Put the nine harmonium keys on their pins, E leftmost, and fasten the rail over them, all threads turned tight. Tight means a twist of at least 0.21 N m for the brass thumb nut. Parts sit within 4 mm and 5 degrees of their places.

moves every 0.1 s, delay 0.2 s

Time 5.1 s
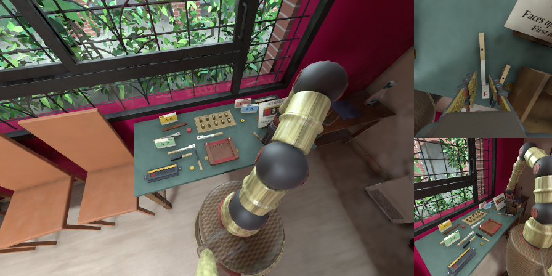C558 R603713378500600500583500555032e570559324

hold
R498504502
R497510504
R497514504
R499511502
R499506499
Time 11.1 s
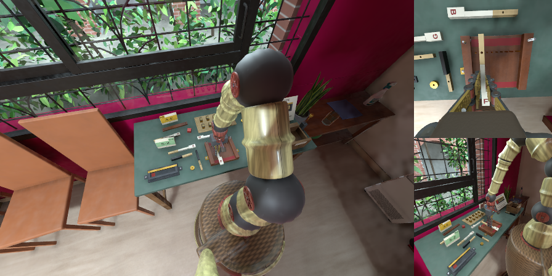C558 R517705355500600500597500525012e526543307

R501504500
R501505499
R501505499
R500505499
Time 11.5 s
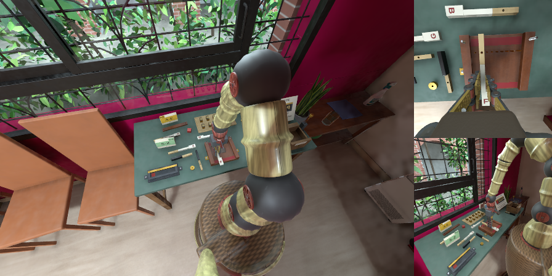C558 R517707355500600500597500525012e526544309

R500504499
R500504499
R501504499
R501505499
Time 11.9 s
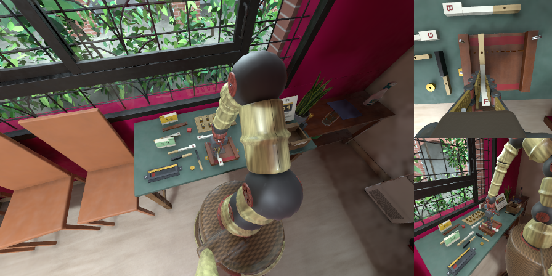C558 R517710355500600500597500525012e525546311

R501505499
R500504500
R500503500
hold
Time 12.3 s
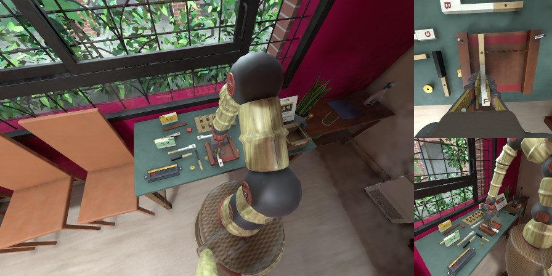C558 R517712355500600500597500525012e525547313

hold
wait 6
R501499499500500500510
R501499499501500500505
hold
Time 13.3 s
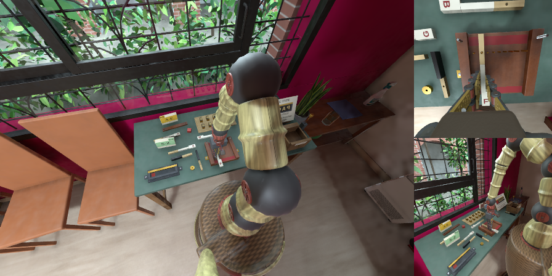C558 R517713355500600500597500525012e525548314

hold
hold
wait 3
R500490499500500501515
R500483499
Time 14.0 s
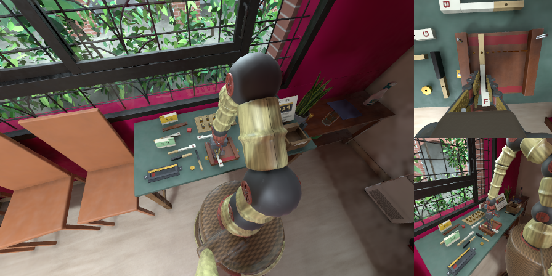C558 R517713355500600501597499525017e525548313

R498480501500499500500
R494484501499497500500
R486487506499492500500
R479489510500488500500
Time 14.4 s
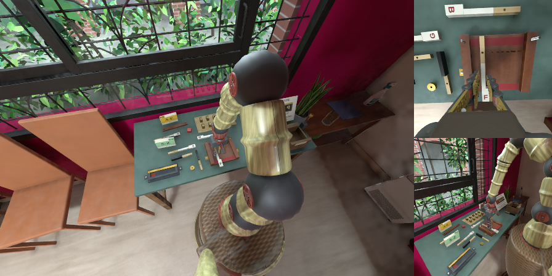C558 R517707355500600501597500526021e526545310

R470489514500482500500
R462487518500478500500
R454485521500474500500
R449483524500471500500
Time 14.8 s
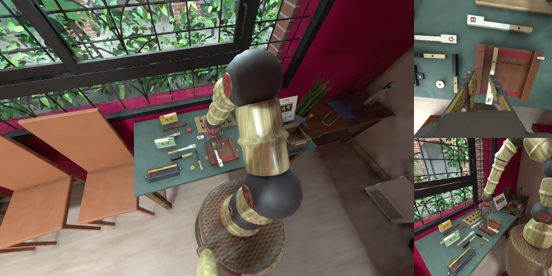C558 R505702361500600500588500548032e521544309

R445481526500468501500
R444481527500467501500
R443481527500467501500
R443481528501467501500
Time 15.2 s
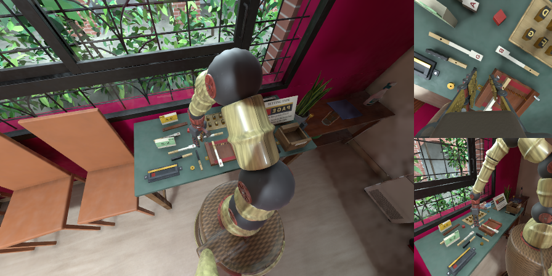C558 R487697370501600500565500576032e514545311

R443480528501467501500
R444481527500468501500
R446482526500469501500
R449485525500470501500
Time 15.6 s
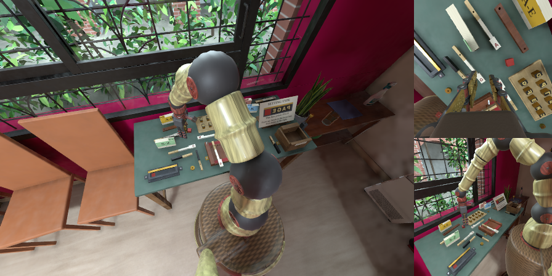C558 R461689383501600500518500598032e502549316

R455494523501473501500
R462507519501477501500
R471526514500482501500
R479540511500487501500
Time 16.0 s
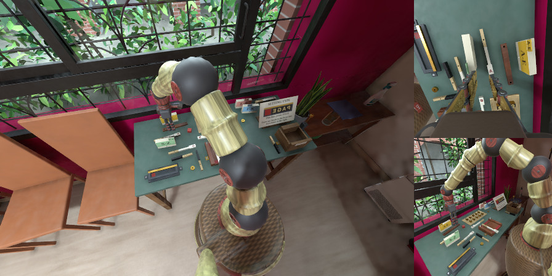C558 R442687392501600500480500598032e492556322

R489549506501493501500
R495548503501497501500
R500538500501499501500
R502526499
